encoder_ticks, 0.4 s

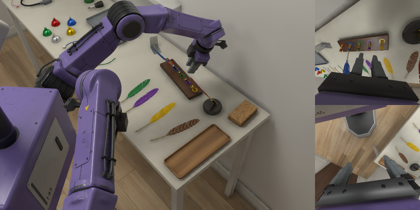R joints 121 11 100 106 84 117 -120, 288 56 303, 0 0 -100, 0 100 0, 94. L joints 131 23 -21 67 139 86 -37, 479 560 125, -31 14 -94, 19 -96 -21, 26. Torso joints 646. Camera 474 -368 965, -10 65 -76, 99 10 -4
3424,2178,3181,3258,3008,3381,680,94,3541,2314,1809,2814,3633,3024,1633,26,646

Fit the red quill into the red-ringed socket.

3423,2178,3181,3258,3007,3380,681,94,3569,2371,1961,2787,3649,3006,1815,26,647
